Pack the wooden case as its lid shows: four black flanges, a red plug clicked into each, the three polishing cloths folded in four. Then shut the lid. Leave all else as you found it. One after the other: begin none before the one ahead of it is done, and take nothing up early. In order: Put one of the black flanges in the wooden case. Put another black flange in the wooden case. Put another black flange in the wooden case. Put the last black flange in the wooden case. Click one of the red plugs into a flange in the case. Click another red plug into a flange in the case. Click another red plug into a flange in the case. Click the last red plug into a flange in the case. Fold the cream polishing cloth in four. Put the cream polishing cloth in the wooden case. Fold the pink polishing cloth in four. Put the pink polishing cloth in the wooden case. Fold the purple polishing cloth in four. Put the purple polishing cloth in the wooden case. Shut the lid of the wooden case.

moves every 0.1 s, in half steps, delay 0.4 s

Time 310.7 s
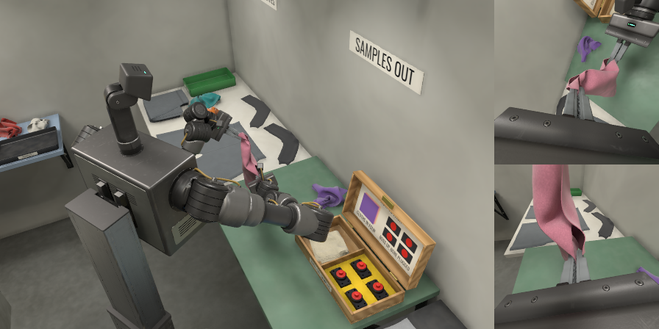C538 R487798609488542590592471526003e530753495 L470757625572567516443572460002e400778583

R523472484483496467500 L491526507500486502500
R522470488483496467500e518444527 L490528509500484502500
R522468489483496469500e514438535 L490530509500484500500
R520466491483496469500 L490530509500484500500
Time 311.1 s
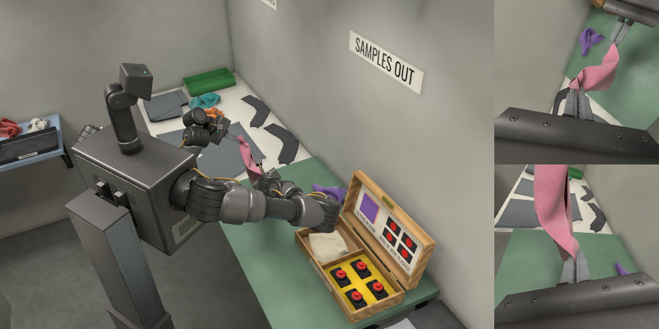C538 R492794605496554584583454533003e536743496 L468762627570567523446571455002e395781582

R518464491483496467500 L491530507500484502500
R520464491483498467500 L491530505502484502500
R520466491483498469500 L491530507500484502500
R517468493485498471500 L491528507500486500500
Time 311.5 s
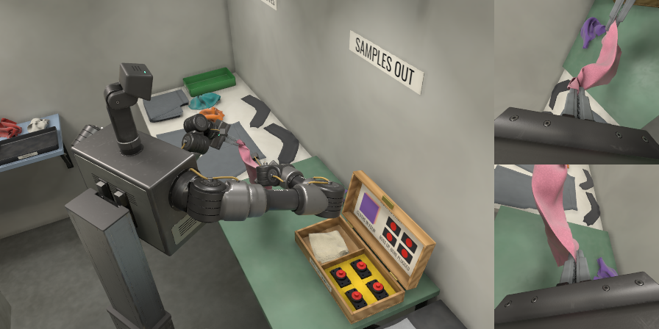C538 R497787602507563577570441541003e539732502 L466768629567568531451571449002e389784582

R513474494488498476500 L493522505500488500500
R511478496489498482500 L493518503500492500500
R509486497492500488500 L495512503500494500500
R506490499495500493500 L498508500
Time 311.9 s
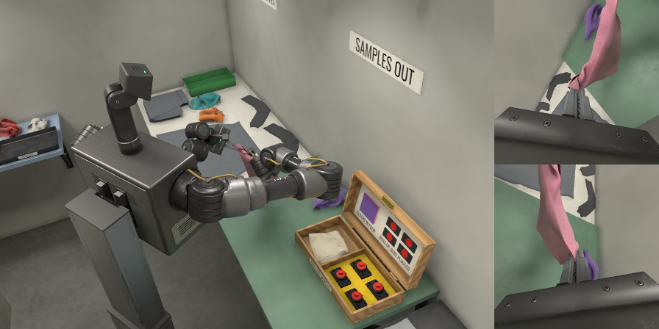C538 R501780600520568571554432549003e538721511 L464774630562569538456571444002e382785586

L500502500500498502500
hold
R498500500500500498500
R498500500
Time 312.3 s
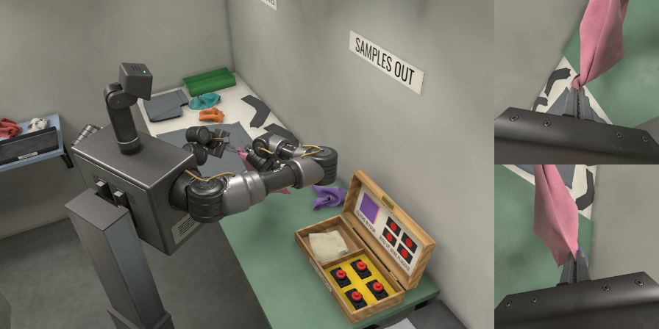C538 R503777599526569567547430553003e536715517 L464777630560569541459571442002e379786587

hold
hold
hold
hold
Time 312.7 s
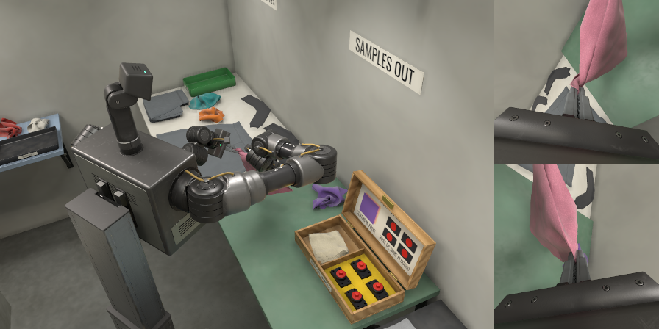C538 R503777599527569567547430554003e536715518 L464777631559569541458570442002e378785589

hold
hold
hold
hold
